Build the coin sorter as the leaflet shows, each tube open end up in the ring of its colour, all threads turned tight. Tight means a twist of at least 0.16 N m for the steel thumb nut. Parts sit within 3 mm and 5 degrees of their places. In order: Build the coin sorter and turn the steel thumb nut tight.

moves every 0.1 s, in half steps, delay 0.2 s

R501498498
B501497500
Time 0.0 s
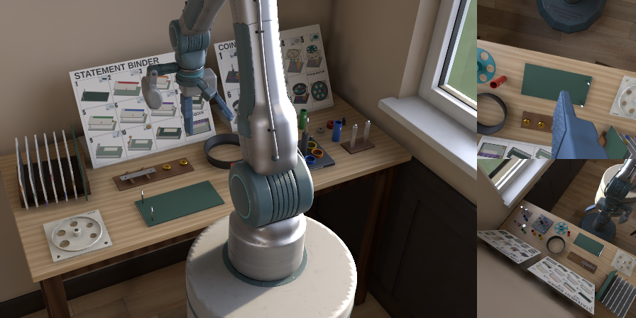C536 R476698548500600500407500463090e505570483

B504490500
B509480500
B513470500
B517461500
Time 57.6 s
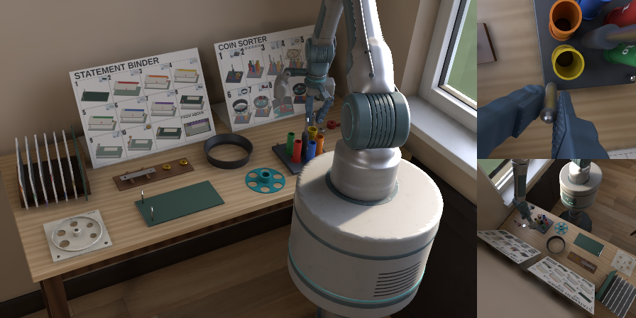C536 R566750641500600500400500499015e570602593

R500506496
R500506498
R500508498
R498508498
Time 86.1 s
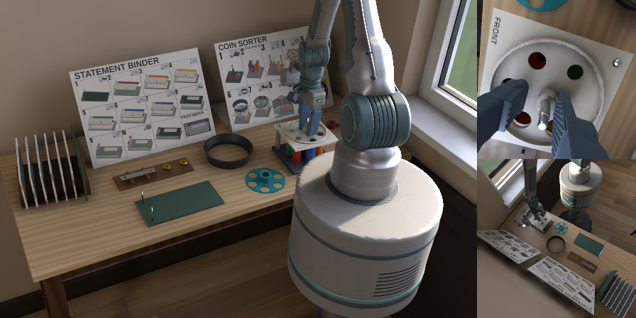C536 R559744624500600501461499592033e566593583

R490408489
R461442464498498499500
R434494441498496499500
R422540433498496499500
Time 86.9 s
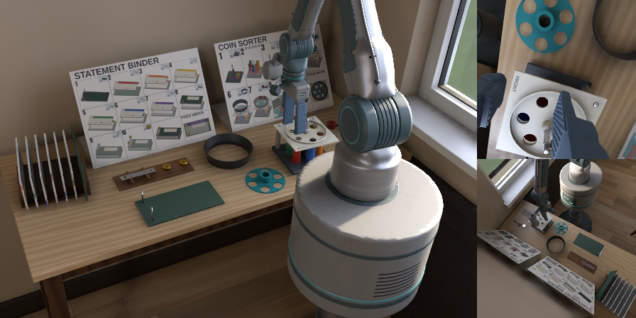C536 R544732612500600501459499591056e557584570

R451566454499498502500
R462554464500498500500
R473544473
R484532483501498503500
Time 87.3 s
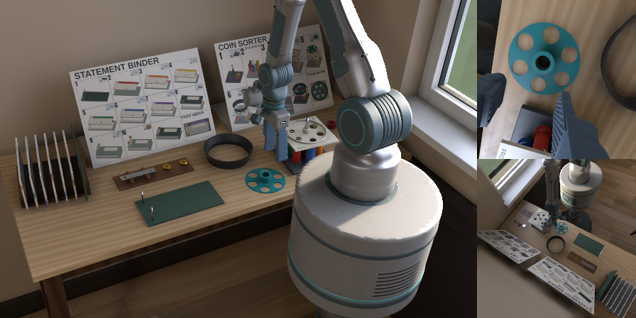C536 R529750599500600501456500590056e542594576

R492522489
R498510495
hold
hold
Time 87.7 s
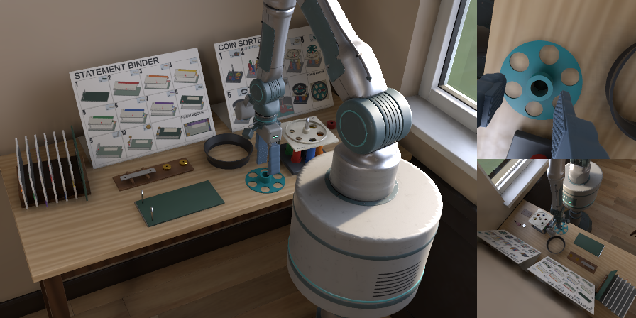C536 R525758596500600501455499589056e535600579

hold
hold
hold
R503498499
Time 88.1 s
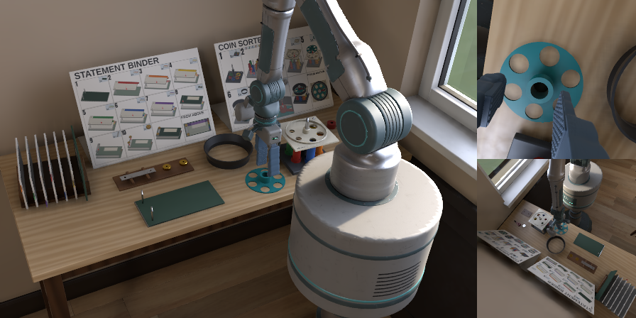C536 R525759595500600501455499589056e535601579

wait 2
R503500499
R501508498498500499500
R501520498
R502530496
R502534496
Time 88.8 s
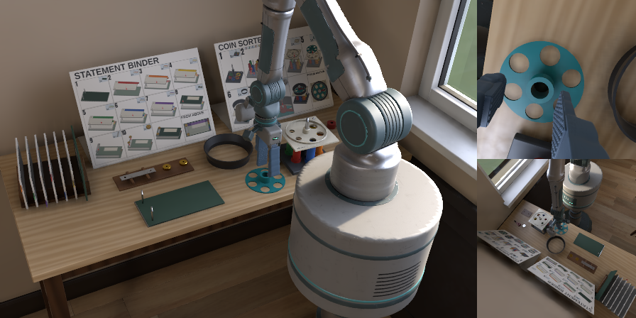C536 R525759595500600500455500589056e535602580

R502528496
R502520496500500500485
R503510495
R504502493
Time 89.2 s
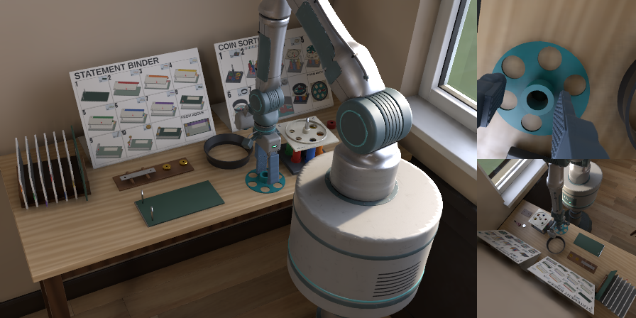C536 R525766595500600500455500589056e532608583

hold
R503496499
hold
R501498498500500500486
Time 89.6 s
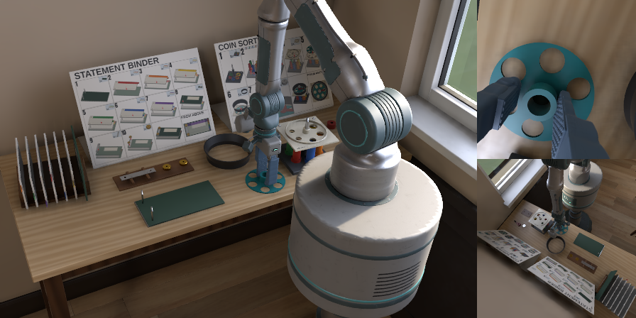C536 R525768594500600500455500589041e532609584

R501498498
hold
hold
hold
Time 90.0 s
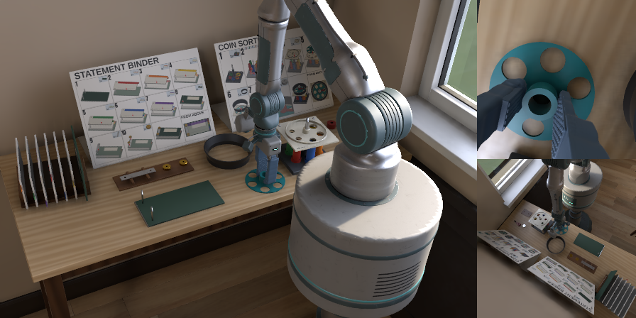C536 R525768594500600500455500589035e532609584

R503498499500500500490
hold
R501498498
hold
hold
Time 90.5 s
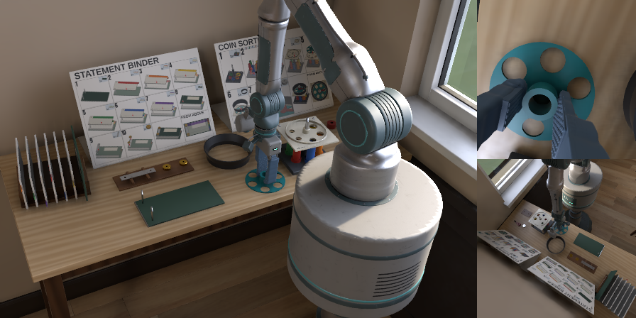C536 R525768594500600500455500589035e532609584

R503478499
R503454499
R504426500
R505408503
R510396507500502500500
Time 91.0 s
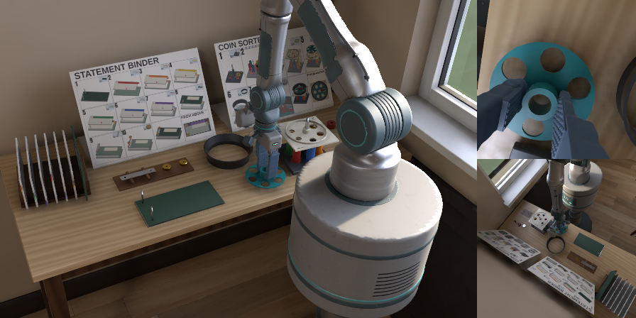C536 R526762594500600500455500589035e533605582

R515392510
R522392518
R531398527
R546414543500504500500
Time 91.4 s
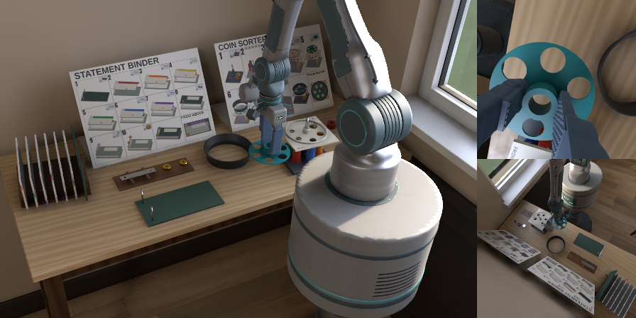C536 R528739596500600500455500590035e544588569

R559432556
R572460566499504497500
R577486570499506497500
R573502566
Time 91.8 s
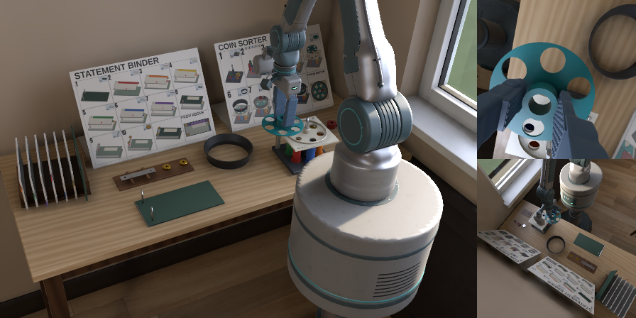C536 R538722606499600500457500590035e557578560

R564508558501504498500
R552510545
R539512535503502499500
R525514522
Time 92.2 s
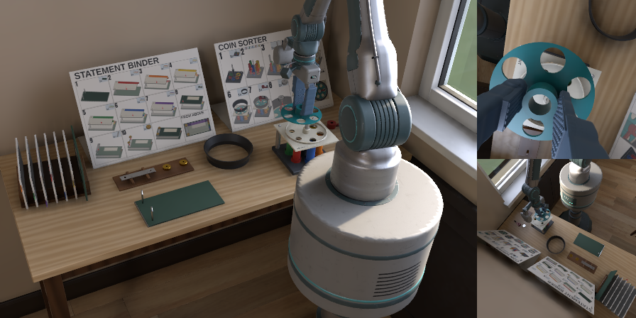C536 R553723620500600499460501592035e565580566

R515514511
R507508503
hold
hold
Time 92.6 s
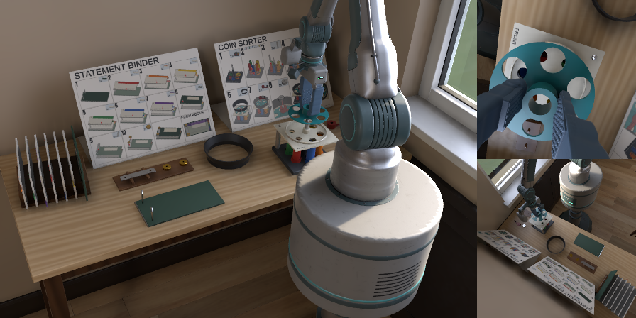C536 R558726624500600500461500592035e568583571

hold
hold
hold
R499498497
R497498497
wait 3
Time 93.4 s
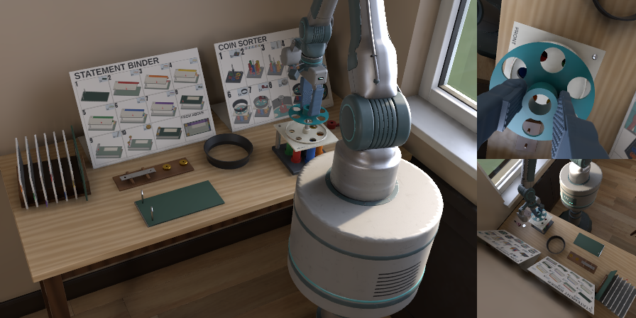C536 R558726624500600500461500592035e568583572

R500500500
R502504501500502500500
R502506501
R500508500
R498508499
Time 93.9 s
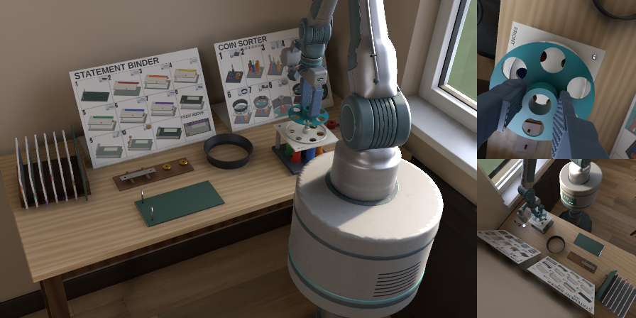C536 R558727625500600500462500592035e567583572

R498508499
R501508498502500501500
R502510496
R502510496
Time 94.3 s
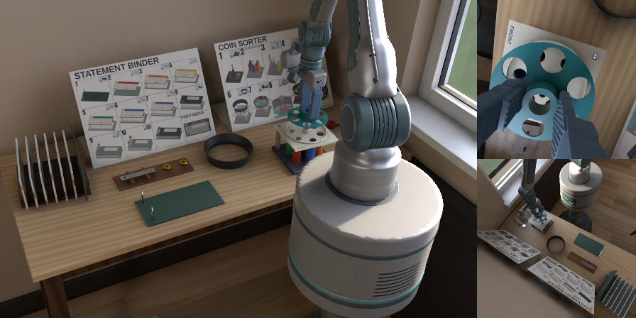C536 R558729625500600500462500592035e567585574

R499510497
R499508497
R499508497
R501508498
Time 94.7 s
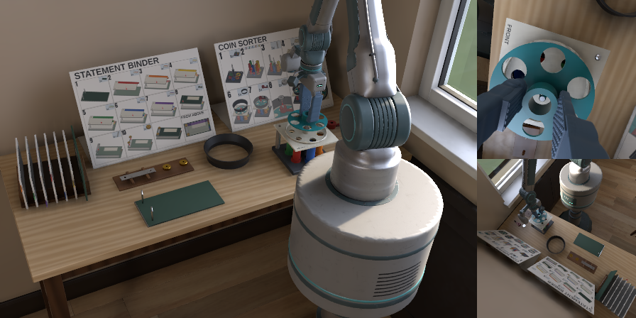C536 R558732625500600500462500592035e567586576

R501508498
R501508498
R499510497
R499510497
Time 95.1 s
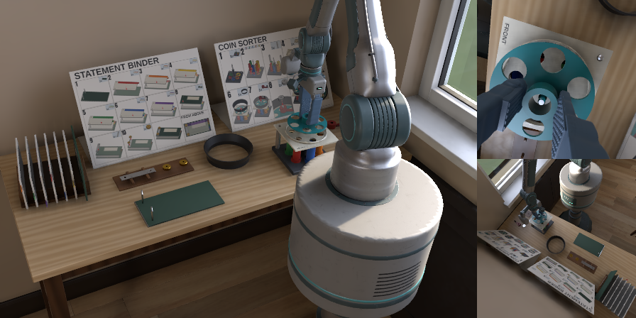C536 R558734625500600500462500592035e567587577

R499508497
R501508498
R501508498
R501508498
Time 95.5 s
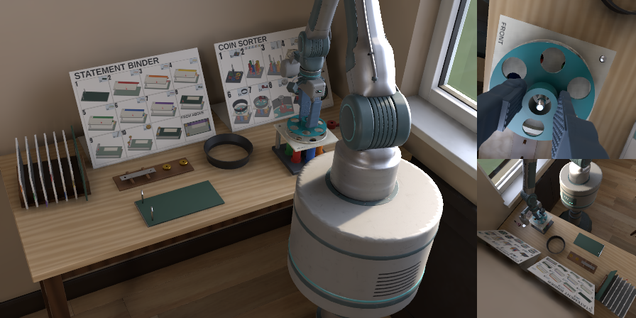C536 R558737625500600500462500592035e566589579

R499506497
R499506497
R501506498
R501506498
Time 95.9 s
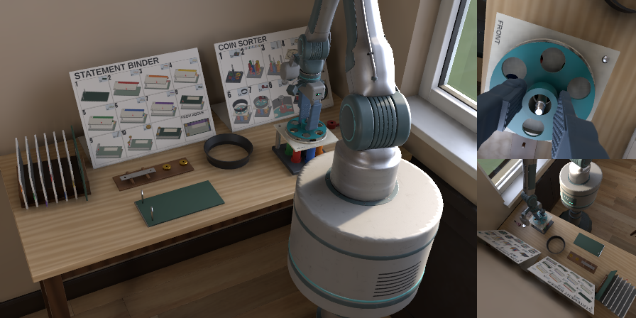C536 R558739625500600500462500592035e566590581

R501508498
R499508497
R498508499
R498508499
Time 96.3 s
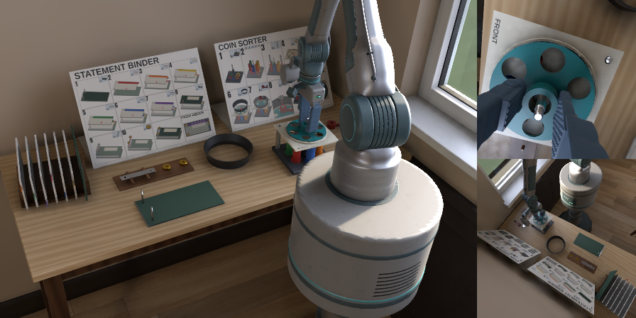C536 R558741625500600500462500592035e566591582

R501506498
R501504498
R501502498
R501504498
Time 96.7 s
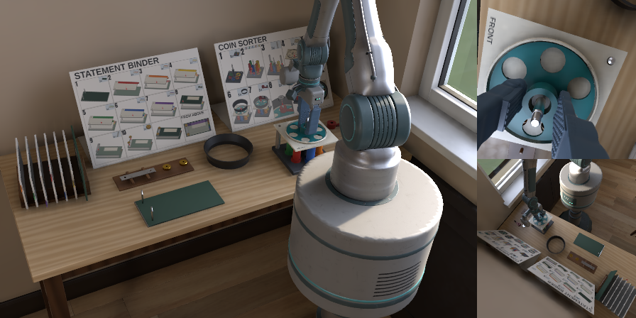C536 R558743625500600500462500592035e565593583

hold
R501498498
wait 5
R499498497500500500512
hold
hold
hold
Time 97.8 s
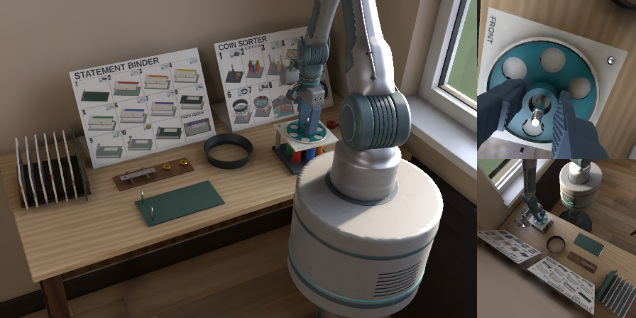C536 R558743625500600500462500592035e565593584

hold
hold
R499494502
R499480502
R498460499500500500477
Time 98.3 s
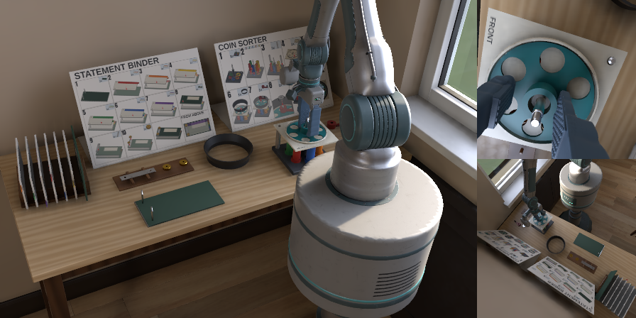C536 R558743625500600500462500592047e565593584

R496438498502496501500
R494418500502490501500
R479428504504474502500
R457460507507450503500
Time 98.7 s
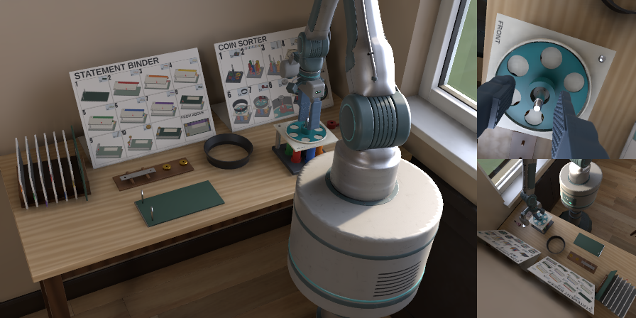C536 R557735625500600501461499592047e566588578

R445492509510436507500
R442508510509432509500
R444514508508434510500
R444518508508434512500
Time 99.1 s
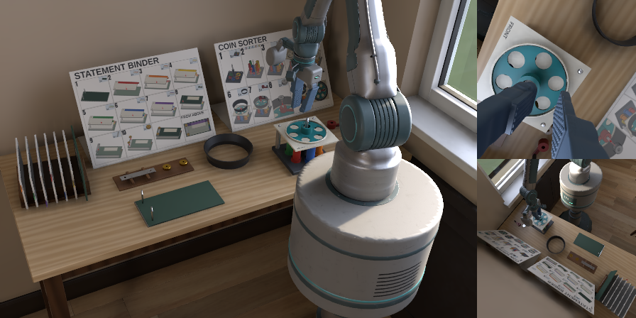C536 R551726627497600505438495578024e565583571

R444520506504434514500
R443520506503434514500
R441520507503432514500
R444520505501432516500
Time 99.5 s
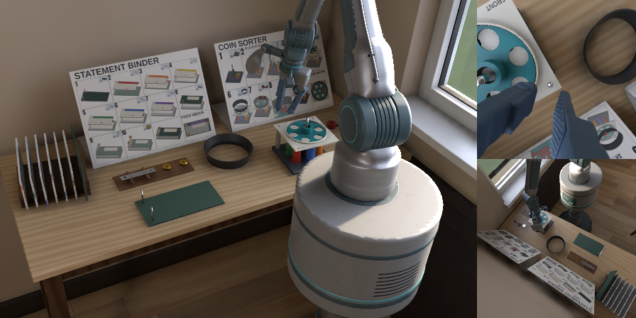C536 R537730629486599505407485532024e561587575

R444520504497432516500
R446522505497430516500
R446526504495430513500
R447530501494434513500
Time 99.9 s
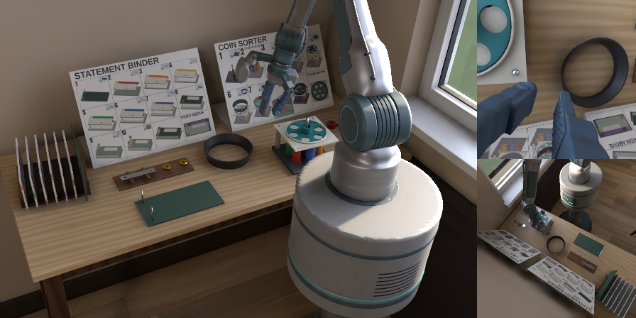C536 R526734631476597497404476489024e557594582

R453534501493442510500
R460538503495452508500
R470540502496464507500
R482540499497474506500
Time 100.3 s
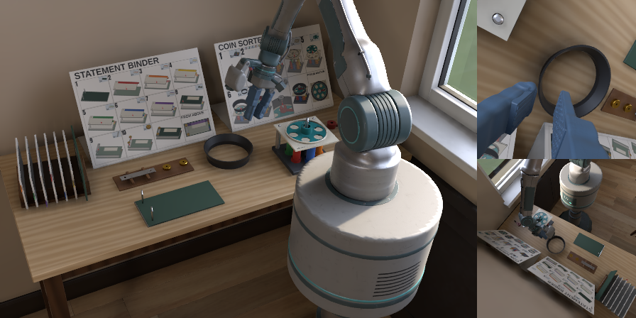C536 R513742632473594478427466441024e550606591

R490534498497484503500
R496526498498492501500
R499514498
R499504498
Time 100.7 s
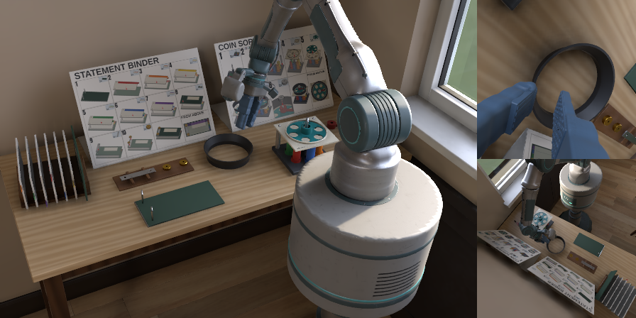C536 R509750632475592470442461428024e546616597

hold
R502498499
hold
hold
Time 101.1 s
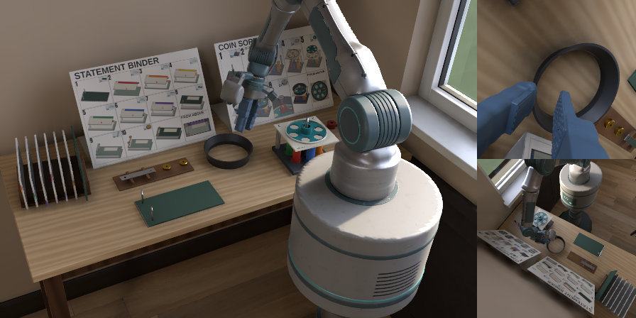C536 R508753633476592469444461427024e545618597

hold
R502496499
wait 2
R502500499
R503508500
R504516502
R504526502
R501532502
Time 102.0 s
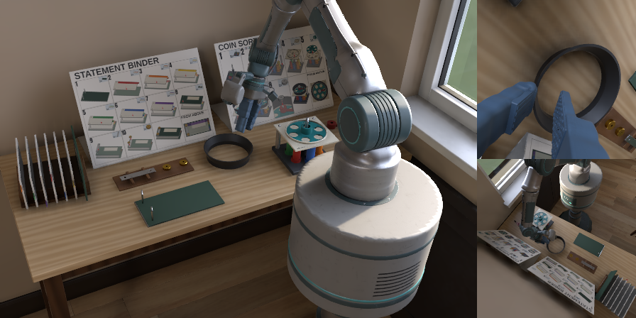C536 R508753633476592469443461427024e545619598

R500534500
R502532499
R503526500
R503518500503500500487
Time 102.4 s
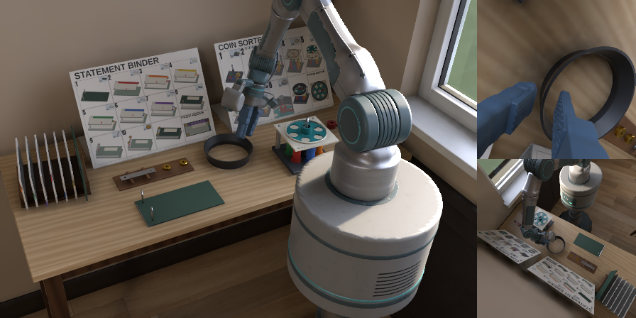C536 R509760634476592469443461427024e545624600

R503508500
R503500500500500500500
hold
hold
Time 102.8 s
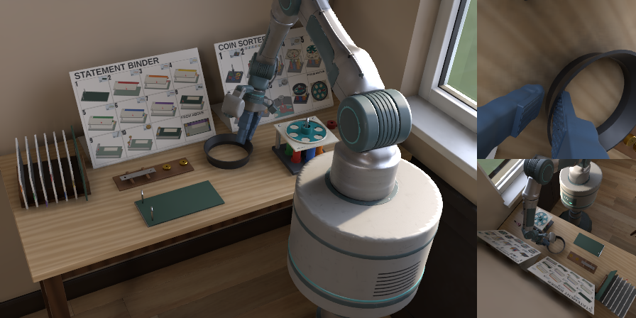C536 R509765634476592470444461427011e544627602

hold
R502498499500500500489
hold
hold
hold
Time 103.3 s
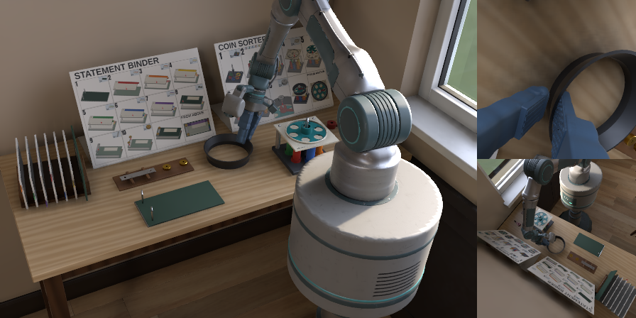C536 R509765634476592470443461427011e545628602

hold
hold
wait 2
R500476497
R503450498
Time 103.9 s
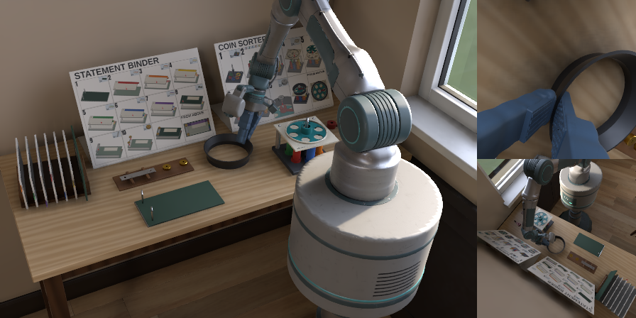C536 R509765634476592469443461427003e545628602

R513424497
R527408499
R544400499
R562404498
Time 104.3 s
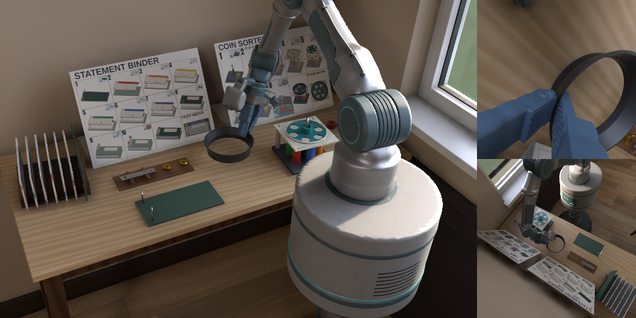C536 R510758634476592470443461427003e546620599

R574414498
R583422499
R592430497499498498500
R599436497
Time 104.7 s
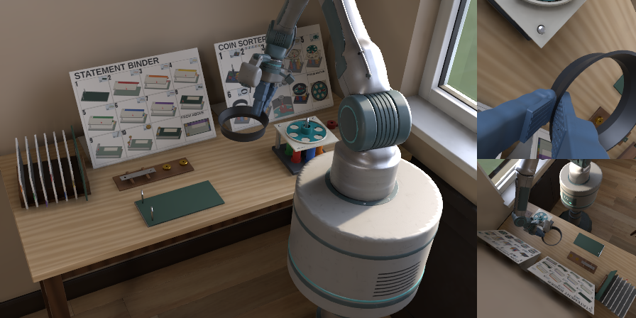C536 R521738634475592470443462427003e556605592

R602446497
R604456498
R609474497
R607494498
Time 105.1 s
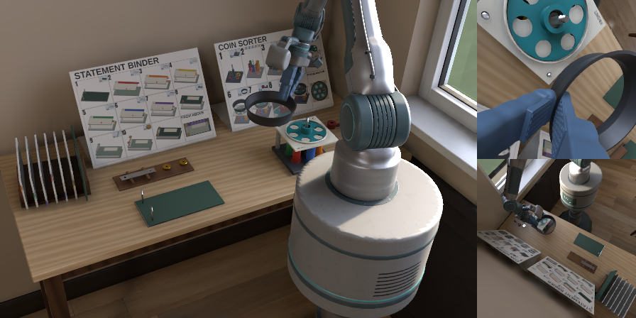C536 R541724634476592470444462427003e568595586

R586526497
R559552498499498498500
R532560498
R514552499
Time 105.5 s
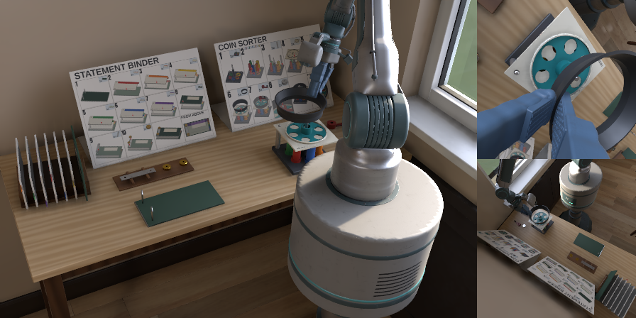C536 R565721634476592470444461427003e579594586

R505538496
R502524496
R500510497
R500500497
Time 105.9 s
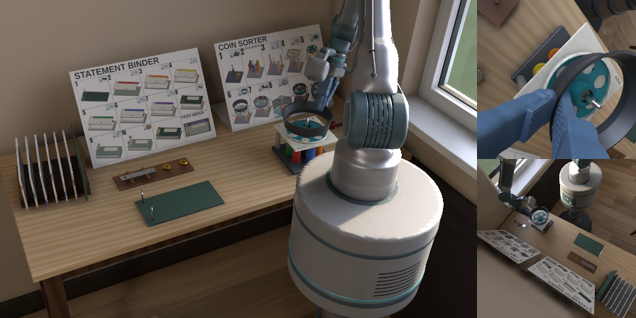C536 R570733634476592469444461427003e582601592

hold
hold
hold
hold
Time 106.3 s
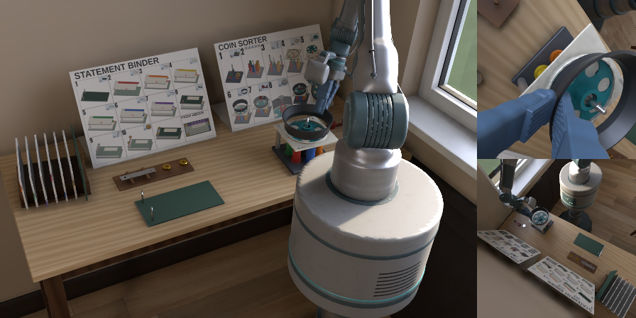C536 R570735634476592469444461427003e582602593

R498498497
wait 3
R499500498498500501500
R499504498
R499508498498502504500
R499508498500502503500
R499508498
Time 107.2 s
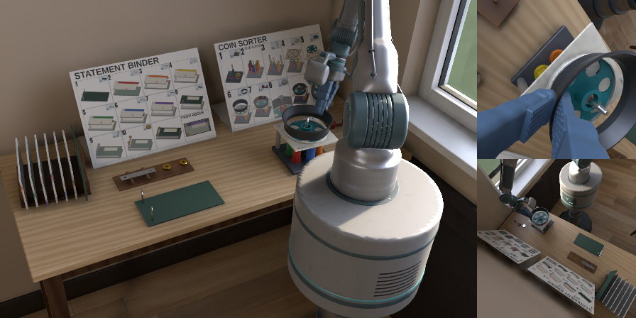C536 R570736634476592468444460427003e582603593

R499506498
R499504498
R500504497
R500506497
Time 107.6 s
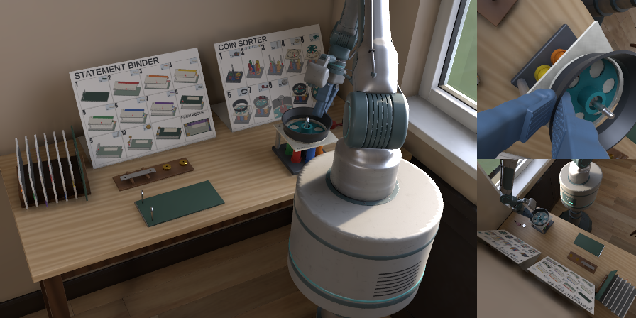C536 R570738634475591468444460428003e583604595

R500506497
R499506498
R499506498
R498504497
